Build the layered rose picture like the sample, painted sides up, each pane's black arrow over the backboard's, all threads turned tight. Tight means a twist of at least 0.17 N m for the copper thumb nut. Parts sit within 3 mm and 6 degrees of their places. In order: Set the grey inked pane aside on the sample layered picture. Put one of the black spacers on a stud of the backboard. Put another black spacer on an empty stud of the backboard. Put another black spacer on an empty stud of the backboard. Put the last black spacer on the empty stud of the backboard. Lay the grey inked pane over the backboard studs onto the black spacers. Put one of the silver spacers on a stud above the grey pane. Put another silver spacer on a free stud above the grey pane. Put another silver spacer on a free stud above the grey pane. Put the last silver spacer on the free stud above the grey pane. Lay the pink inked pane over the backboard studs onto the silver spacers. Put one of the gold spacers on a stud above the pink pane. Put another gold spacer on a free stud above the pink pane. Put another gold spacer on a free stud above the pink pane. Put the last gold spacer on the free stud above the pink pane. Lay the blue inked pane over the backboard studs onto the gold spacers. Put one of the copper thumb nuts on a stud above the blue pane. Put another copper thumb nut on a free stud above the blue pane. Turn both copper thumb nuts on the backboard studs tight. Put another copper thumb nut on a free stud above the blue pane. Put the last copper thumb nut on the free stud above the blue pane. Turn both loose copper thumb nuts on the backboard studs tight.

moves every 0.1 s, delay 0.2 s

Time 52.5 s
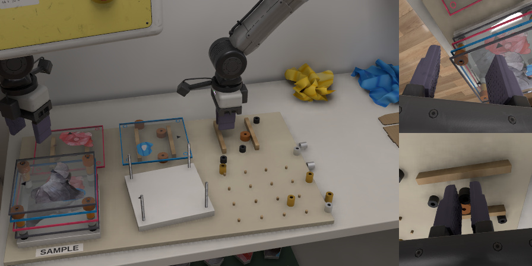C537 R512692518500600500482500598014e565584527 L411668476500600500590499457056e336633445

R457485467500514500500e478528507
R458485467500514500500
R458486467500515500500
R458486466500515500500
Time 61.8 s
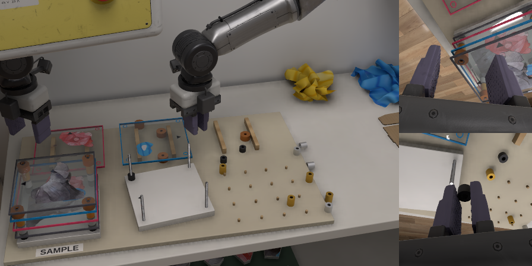C537 R495674489500600500582499557015e565596518 L411668476500600500590499457056e336633445

hold
hold
hold
R500505500
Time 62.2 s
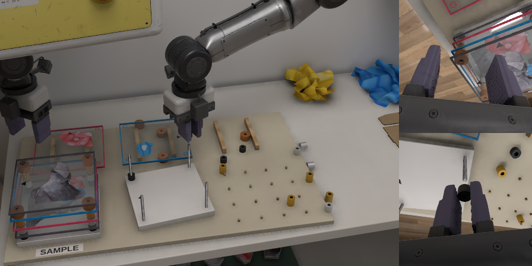C537 R493676486500600500582500557015e562600518 L411668476500600500590500457056e336633445

R500509500
R500510500
R500508500
R500507500
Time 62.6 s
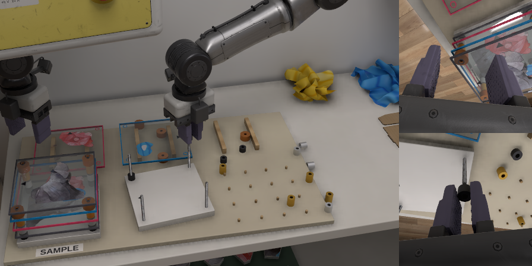C537 R493678486501600500582499557015e561601518 L411668476500600500590499457056e336633445

R500507500500501500500
R500512500
R500518500
R500527500
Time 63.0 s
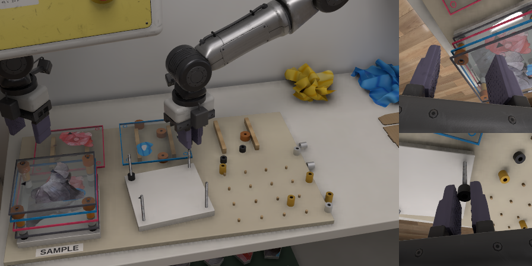C537 R493681486500600500583500556015e561602518 L411668476500600500590499457056e336633445

R500533500
R500531500e490512500
R500523499500500500513
R500513501
